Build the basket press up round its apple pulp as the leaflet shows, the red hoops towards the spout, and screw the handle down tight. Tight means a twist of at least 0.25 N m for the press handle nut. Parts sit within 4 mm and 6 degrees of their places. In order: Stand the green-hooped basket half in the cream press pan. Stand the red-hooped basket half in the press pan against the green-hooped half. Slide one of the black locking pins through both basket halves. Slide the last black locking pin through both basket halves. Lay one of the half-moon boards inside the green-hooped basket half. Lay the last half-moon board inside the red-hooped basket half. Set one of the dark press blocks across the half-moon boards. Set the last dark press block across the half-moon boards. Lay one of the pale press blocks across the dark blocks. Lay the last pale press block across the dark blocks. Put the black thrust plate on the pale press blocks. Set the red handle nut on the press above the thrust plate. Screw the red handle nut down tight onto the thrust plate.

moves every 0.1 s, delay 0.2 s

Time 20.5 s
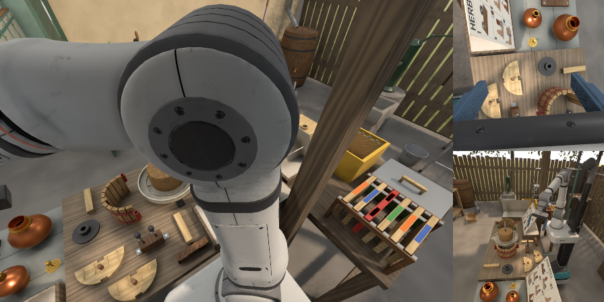C544 R383594294456590505451471582110e498515282 E467544

hold
R501500500
hold
hold
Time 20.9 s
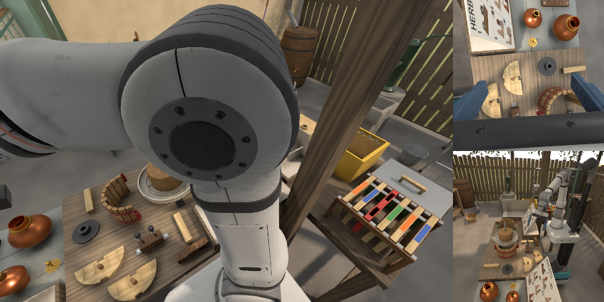C544 R383593294456590505451471582110e498515282 E467544

B500500500 E501500
E517505
E545515
E576525
E596532
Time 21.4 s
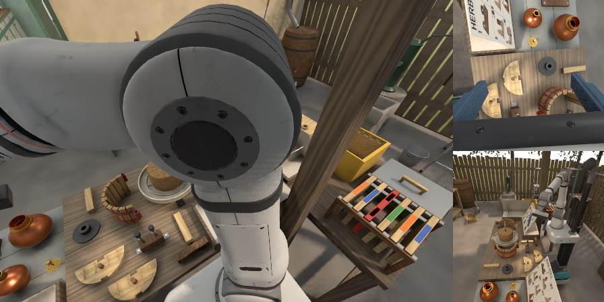C544 R385593298456590506453471584110e500515283 E469544

E595531
E571523
hold
hold
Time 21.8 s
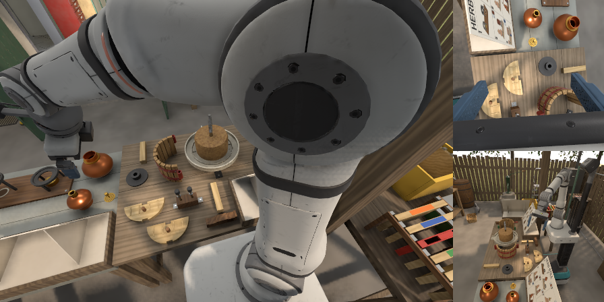C551 R417591337461590521486471595110e518513281 E490551

hold
hold
hold
hold
